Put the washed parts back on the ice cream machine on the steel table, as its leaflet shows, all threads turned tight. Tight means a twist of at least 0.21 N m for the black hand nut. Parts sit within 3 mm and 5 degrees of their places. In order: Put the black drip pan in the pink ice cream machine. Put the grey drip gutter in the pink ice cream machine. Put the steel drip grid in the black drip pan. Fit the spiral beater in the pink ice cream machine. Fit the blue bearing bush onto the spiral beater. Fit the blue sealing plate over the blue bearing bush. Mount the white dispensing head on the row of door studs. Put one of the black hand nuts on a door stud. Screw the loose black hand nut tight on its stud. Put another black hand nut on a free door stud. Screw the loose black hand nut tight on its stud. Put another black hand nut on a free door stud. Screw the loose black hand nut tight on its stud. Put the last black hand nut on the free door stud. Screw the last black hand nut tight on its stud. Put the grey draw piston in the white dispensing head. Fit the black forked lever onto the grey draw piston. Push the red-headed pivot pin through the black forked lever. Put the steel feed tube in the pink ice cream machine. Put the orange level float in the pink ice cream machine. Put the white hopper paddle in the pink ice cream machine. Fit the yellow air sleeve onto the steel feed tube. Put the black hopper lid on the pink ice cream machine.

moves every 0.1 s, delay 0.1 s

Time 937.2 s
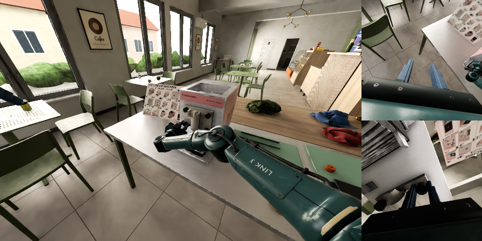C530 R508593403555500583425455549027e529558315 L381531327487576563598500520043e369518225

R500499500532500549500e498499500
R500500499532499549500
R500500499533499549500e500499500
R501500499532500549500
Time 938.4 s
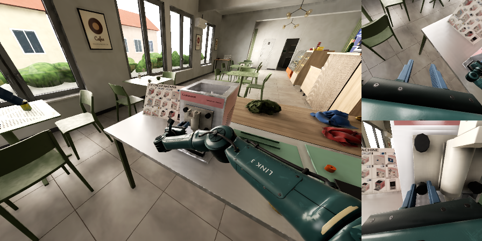C530 R508593403555499583583499445027e529558315 L381530327487576563598500520043e369518225

R500501500532499550500
R500501500530499546500
R500500500518499528500
hold
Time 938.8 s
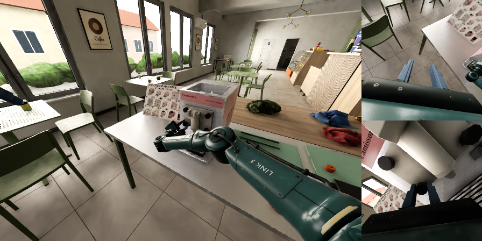C530 R508593403555499583556575464027e530559316 L381531327487576563598500520043e369518225

R500500500501500501500
hold
hold
R500500500487500479510
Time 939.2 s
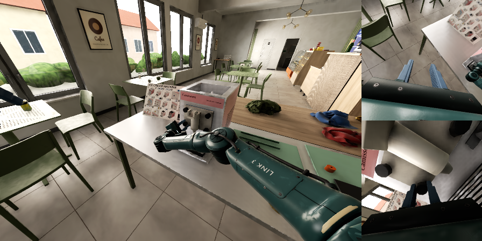C530 R508593403555499583555576464027e530559316 L381531327487576563598500520043e369518225

R500500500473500459507
R500500500469500452500
R499500500468500451500
R499500500468500451500
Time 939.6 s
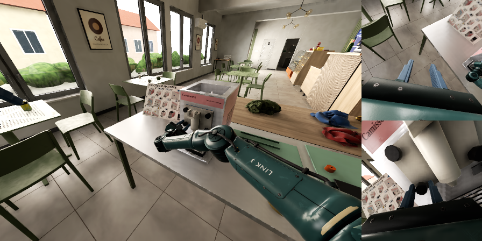C530 R508593403555499584582516446034e529557315 L381531327487576563598500520043e369518225

R500500500467500450500
R500500500468500451500
R500500500469500451500
R501500500468501451500
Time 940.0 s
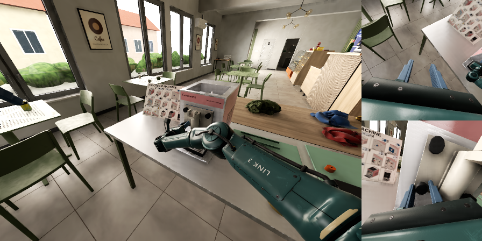C530 R508593403555499584555425463034e526554315 L381531327487576563598500520043e369518225

R500500500468501452500e499499499
R499500500468500452500
R501501500468500451500e500502501
R500499500468500450500
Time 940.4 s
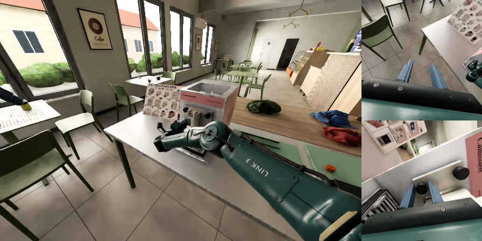C530 R508593403555500583487401509034e525554315 L381530327487576563598500520043e369517225

R500500500468500451500e501503501
R499499500468500452500
R501501500467501450500e502501499
R499500500468500450500
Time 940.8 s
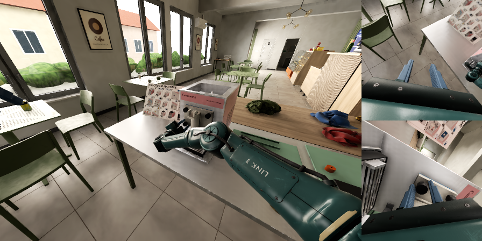C530 R508593403556500583433442545034e526554315 L381531327487576563598500520043e369518225

R500500500468500451500e500502501
R500499500468500451500
R501500500468501451500e500502500
R499500500468500451500
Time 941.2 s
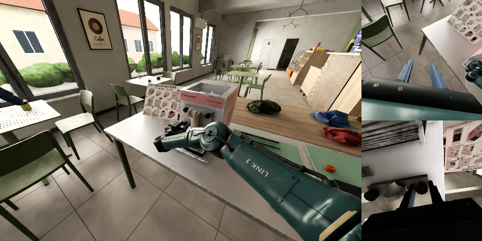C530 R508593403555499583420526554034e525554315 L381531327487576563598500520043e369518225

R500501500468500451500e501499500
R500499500468500451500
R501500500472501457466e501501500
R500500500495500492500
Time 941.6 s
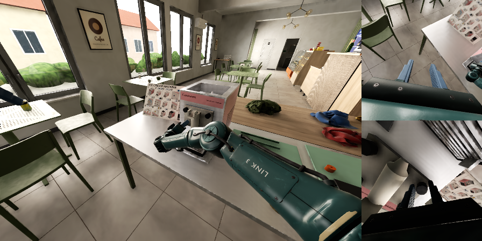C530 R508593403555499583466591523034e525554315 L381531327487576563598500520043e369518225

R501501500519500529500
R500500500530500546500
R500500500533500550500
R500500500532500549500
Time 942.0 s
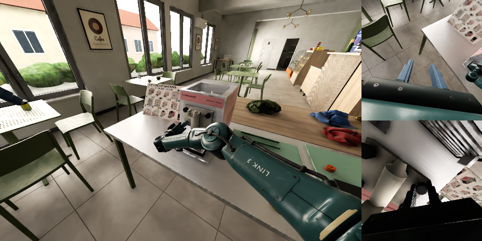C530 R508593403556499583434561545026e527556315 L381530327487576563598500520043e369517225

R500499500532500549500
R500499500532500549500
R500499500532500549500e502501500
R501499500533500549500e499499500
